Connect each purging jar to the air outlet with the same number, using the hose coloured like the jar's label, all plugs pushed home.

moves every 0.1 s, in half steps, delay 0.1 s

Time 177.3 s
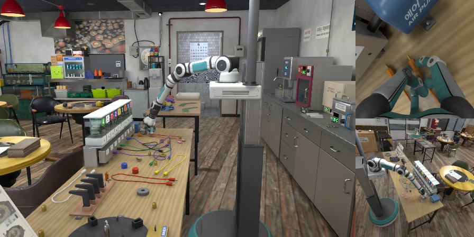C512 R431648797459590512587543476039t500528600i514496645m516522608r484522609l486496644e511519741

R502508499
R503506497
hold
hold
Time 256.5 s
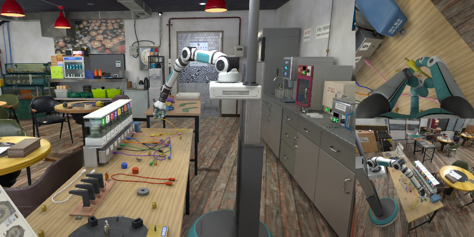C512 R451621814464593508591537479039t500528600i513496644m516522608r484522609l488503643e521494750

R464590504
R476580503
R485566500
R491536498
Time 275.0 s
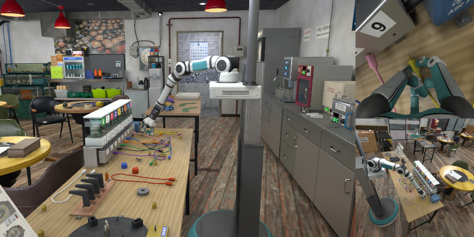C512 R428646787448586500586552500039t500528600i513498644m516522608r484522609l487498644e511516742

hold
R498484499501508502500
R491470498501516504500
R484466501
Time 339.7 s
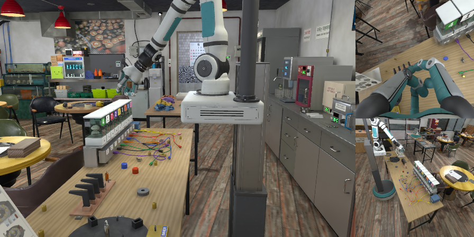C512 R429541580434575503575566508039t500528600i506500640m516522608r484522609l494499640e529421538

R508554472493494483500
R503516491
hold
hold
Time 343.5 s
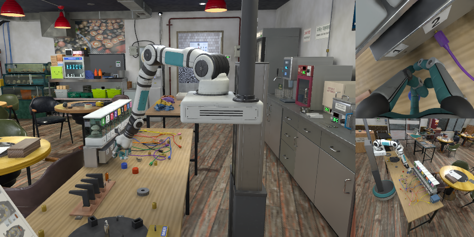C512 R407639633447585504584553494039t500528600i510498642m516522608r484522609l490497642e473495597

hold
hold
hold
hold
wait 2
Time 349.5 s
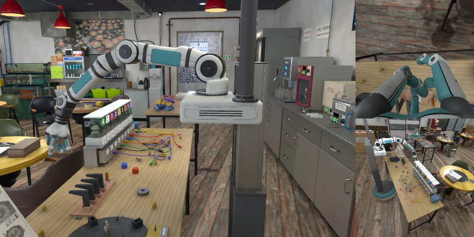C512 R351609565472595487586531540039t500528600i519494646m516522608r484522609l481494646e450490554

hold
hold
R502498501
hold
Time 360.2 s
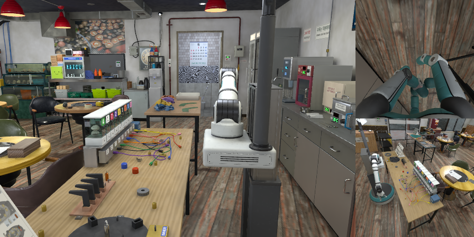C512 R584655713500600500474500597039t500528600i519494646m516522608r484522609l481494646e570526638

R499538498e500542500
R499540498e501544502
R498538499e500542500
R498540499e500544500
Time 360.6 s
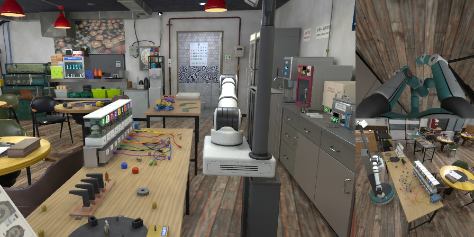C512 R584665713500600500474500597039t500528600i519494646m516522608r484522609l481494646e570537637

R499542498e500544500
R499542498e501544502
R499538498e500540500
R499536498e500540500
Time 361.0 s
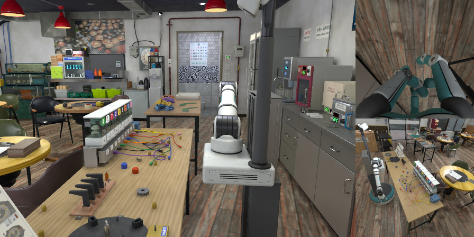C512 R584675713500600500474500597039t500528600i519494646m516522608r484522609l481494646e570546638

R499536498e500542500
R499542498e501546502
R498540499e501544502
R498538501e500542500
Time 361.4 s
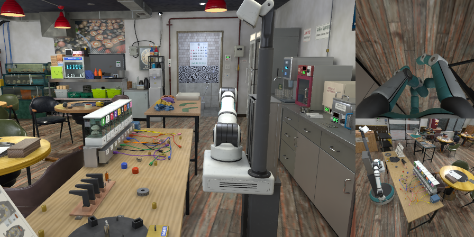C512 R584682713500600500474500597039t500528600i519494646m516522608r484522609l481494646e570553637

R500538500e500542500
R499540498e500542500
R499538498e500542500
R499538498e500542500
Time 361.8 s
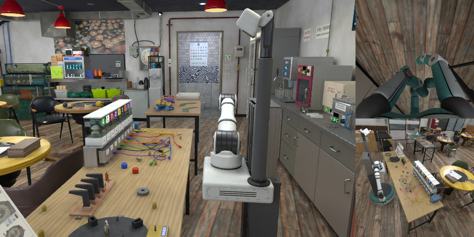C512 R584693713500600500474500597039t500528600i519494646m516522608r484522609l481494646e570564637

R499534498e500540500
R499530498e499536498
R499524498e499530498
R500516500e500522500
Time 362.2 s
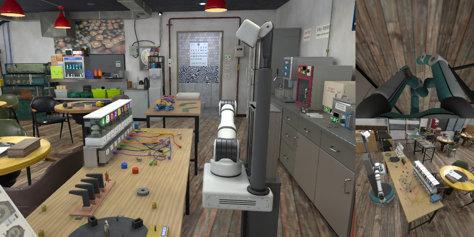C512 R584700713500600500474500597039t500528600i519494646m516522608r484522609l481494646e570571637

R498508501
hold
hold
hold
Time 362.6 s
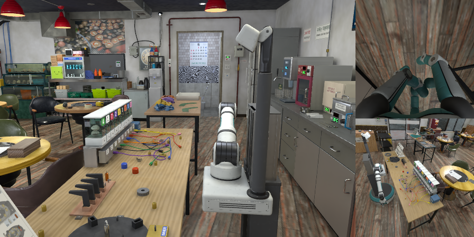C512 R584702713500600500474500597039t500528600i519494646m516522608r484522609l481494646e570573637

hold
R499502498
R499508498e500512500
R499514498e500520500
R499520498e500524500
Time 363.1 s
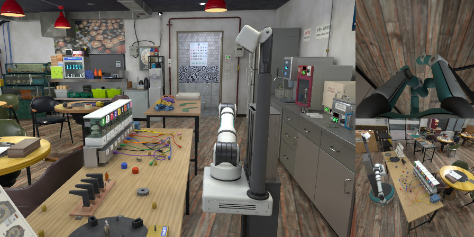C512 R584704713500600500474500597039t500528600i519494646m516522608r484522609l481494646e570574637

R500526500e501530502
R500534500e501536502
R499538498e501540502
R499542498e501544502
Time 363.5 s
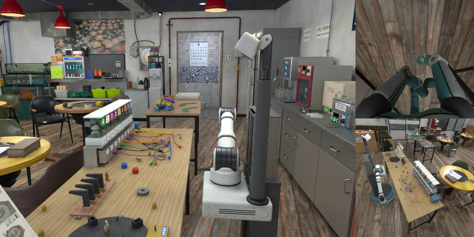C512 R584712713500600500474500597039t500528600i519494646m516522608r484522609l481494646e570583637

R499548498e501550504
R499546498e501548502
R499542498e500544500
R500540500e500544500
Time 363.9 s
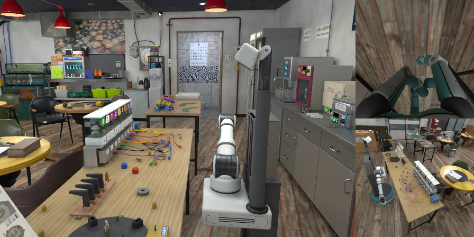C512 R584722713500600500474500597039t500528600i519494646m516522608r484522609l481494646e570593637

R498540501e500544500
R498544499e501546502
R499540498e500542500
R499538498e500542500
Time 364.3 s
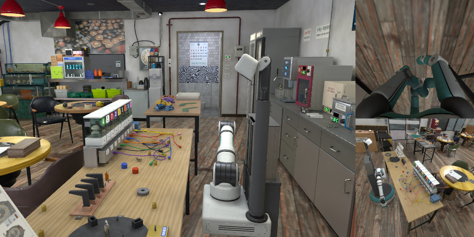C512 R584731713500600500474500597039t500528600i519494646m516522608r484522609l481494646e570600638

R499540498e500542500
R499540498e500542500
R500540500e500544500
R500542500e500546500
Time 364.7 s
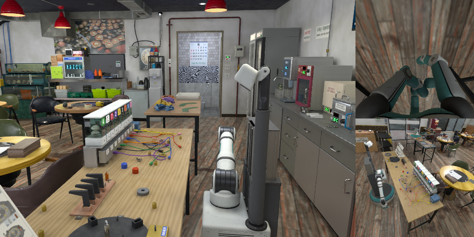C512 R584740713500600500474500597039t500528600i519494646m516522608r484522609l481494646e570609638

R499544498e501546502
R499540498e501542502
R500534500e500538500
R500534500e500538500
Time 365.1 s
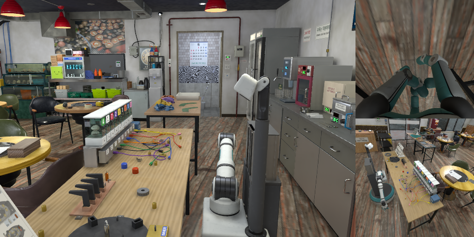C512 R584750713500600500474500597039t500528600i519494646m516522608r484522609l481494646e570620638

R499536498e500540500
R498540499e500544500
R498544501e501546502
R500538500e500540500
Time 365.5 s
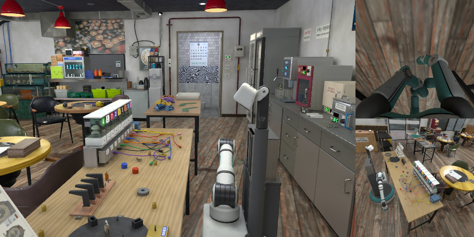C512 R584759713500600500474500597039t500528600i519494646m516522608r484522609l481494646e570630638

R499534498e500538500
R499538498e500540500
R500540500e501542502
R500536500e500540500
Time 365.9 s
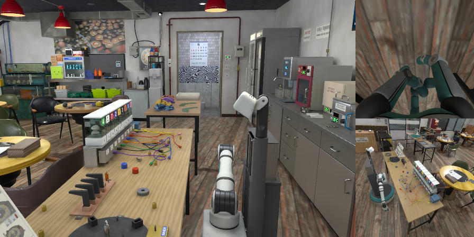C512 R584767713500600500474500597039t500528600i519494646m516522608r484522609l481494646e570636638

R499536498e500540500
R499536498e500540500
R500538500e500542500
R500542500e501544502
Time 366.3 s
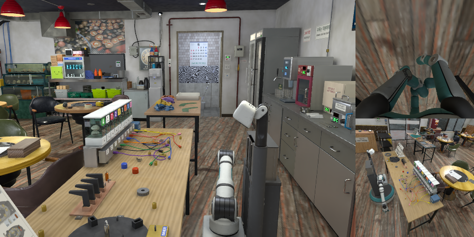C512 R584775713500600500474500597039t500528600i519494646m516522608r484522609l481494646e570645637

R500538500e500540500
R500536500e500540500
R499538498e500542500
R499540498e500542500
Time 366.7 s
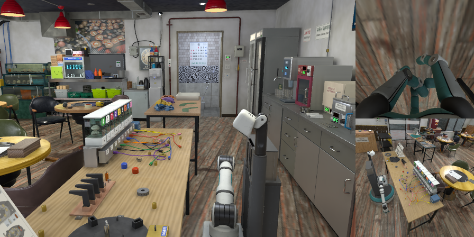C512 R584784713500600500474500597039t500528600i519494646m516522608r484522609l481494646e570654638

R500538500e500542500
R500540500e500544500
R500542500e500544500
R498538499e500542500
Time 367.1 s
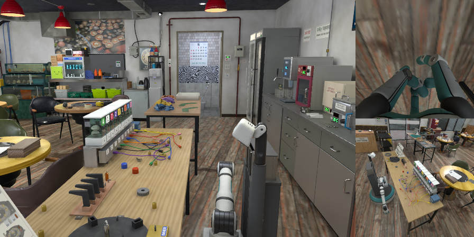C512 R584793713500600500474500597039t500528600i519494646m516522608r484522609l481494646e570663637

R498532499e499538498
R500526500e499534498
R500520500e500526500
R500514500e500516500
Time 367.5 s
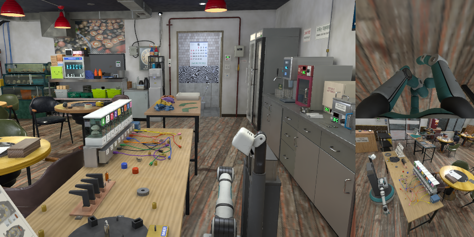C512 R584801713500600500474500597039t500528600i519494646m516522608r484522609l481494646e570672637

R500508500
hold
hold
hold
R474520512500498500500
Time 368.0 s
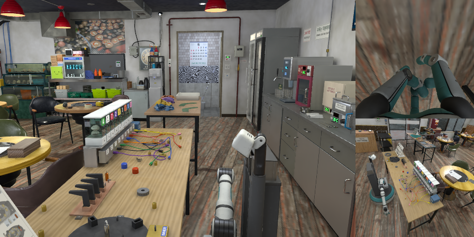C512 R584802713500600500474500597039t500528600i519494646m516522608r484522609l481494646e570673637

R449540526500494500500
R433554533500486500500
R423556536500482500500
R415556531502480499500
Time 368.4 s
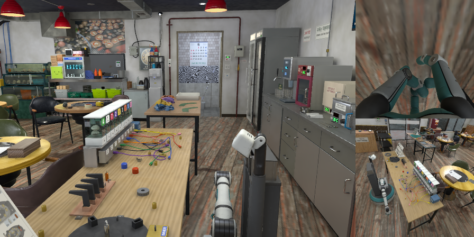C512 R575810718500600499469500595039t500528600i519494646m516522608r484522609l481494646e566681641

R412552528502478499500
R407548524502478499500
R405544516501480502500
R402538508501480502500
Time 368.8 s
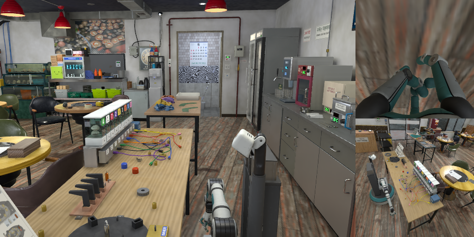C512 R555822725500600499454501589039t500528600i519494646m516522608r484522609l481494646e555695645

R399532503502480499500
R396524494502478499500
R395518485501478502500
R398512478501480502500
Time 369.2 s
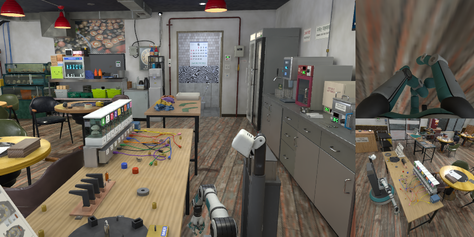C512 R530830725500600499439501579039t500528600i519494646m516522608r484522609l481494646e541705645

R398506472501480502500
R398502466500480500500
R399502461500480500500
R401500456501480502500
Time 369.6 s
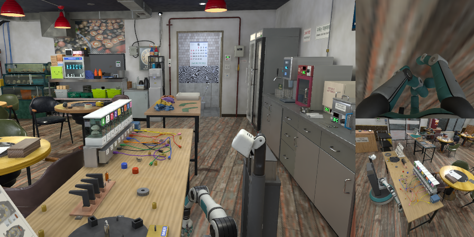C512 R510831719500600499429501570039t500528600i519494646m516522608r484522609l481494646e532705643

R405500453501478502500
R406500451500478500500
R407502446500480500500
R408502444501480502500
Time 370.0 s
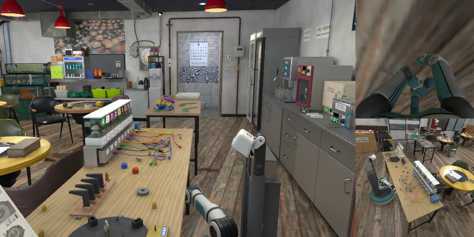C512 R488832709500600500418500557039t500528600i519494646m516522608r484522609l481494646e520703638

R411500441501480502500
R414498436500480500500
R415500433500478500500
R417500433500478500500
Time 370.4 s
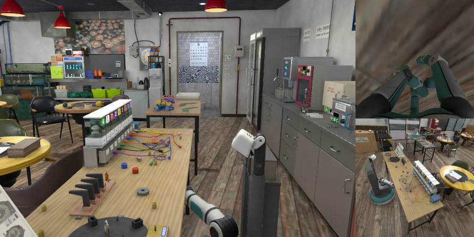C512 R469833696500600500410500544039t500528600i519494646m516522608r484522609l481494646e509701632

R421500430498480501500
R423500425499480502500
R425500422501478502500
R428500421500478500500
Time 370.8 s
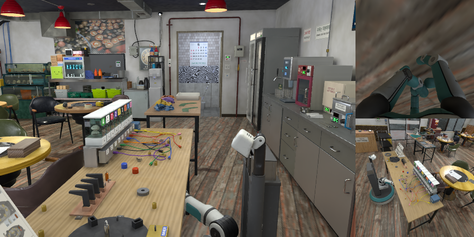C512 R451833680500600500404500529039t500528600i519494646m516522608r484522609l481494646e499700624

R430500419500480500500
R435500415500480500500
R440502411501480502500
R447504407499480502500
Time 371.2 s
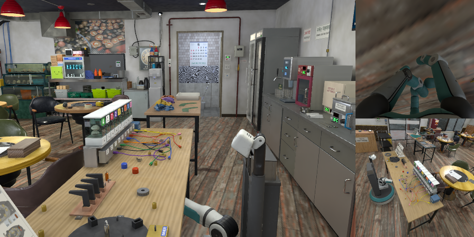C512 R435834662501600500401501513039t500528600i519494646m516522608r484522609l481494646e489698615

R452504404498480501500
R452502404500478500500
R452504404500478500500
R449506407498480501500
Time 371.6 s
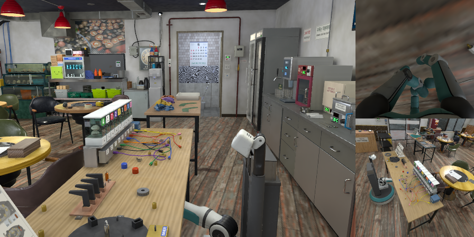C512 R423835639500600500400500495039t500528600i519494646m516522608r484522609l481494646e480696601

R448510409498480501500
R442510411501480502500
R440512411501480502500
R439512416500480500500
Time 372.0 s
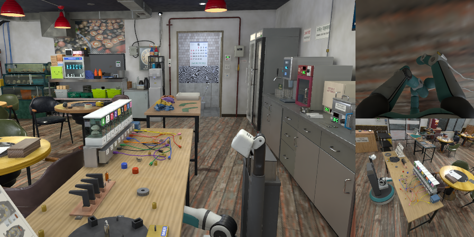C512 R411838618500600501402500480039t500528600i519494646m516522608r484522609l481494646e474701590

R441512422498482501500
R446510432498488501500
R457508448
R475504472
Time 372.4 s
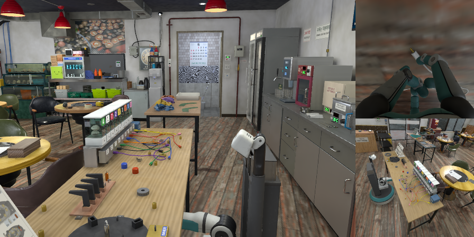C512 R398840602501600500405501469039t500528600i519494646m516522608r484522609l481494646e470710581

hold
hold
R500498500
R502502501
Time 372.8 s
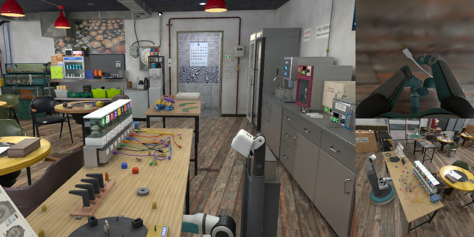C512 R396841600500600500405500469039t500528600i519494646m516522608r484522609l481494646e470711580

R515522514501500502500
R527542527t500500499
R521544521
R506530507
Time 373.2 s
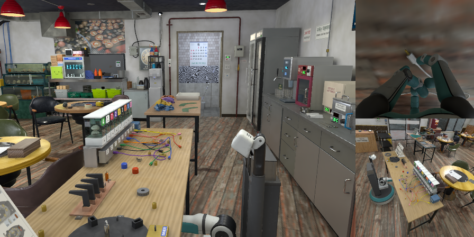C512 R400847604500600500405500469039t500528599i519494646m516522608r484522609l481494646e471713582

R500520500t500500499
R500514500
R500510500t500500501
R500506500
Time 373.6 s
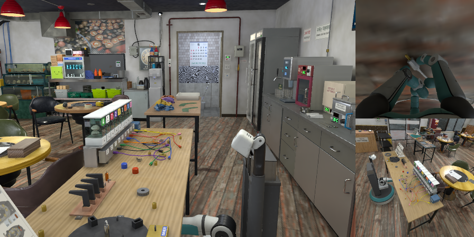C512 R400852604500600500405500469039t500528598i519494646m516522608r484522609l481494646e471719583

R500502500t500500502
hold
Ri501500500
Rt500500499
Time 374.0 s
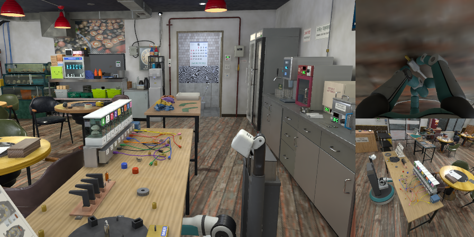C512 R400853604500600500405500469039t500528599i519494646m516522608r484522609l481494646e471720583

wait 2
R502500501t500500499
hold
Ri500499501
Rt500500501i500498501l500500501
Rt500500502i499497501
hold
R502498499i499496501
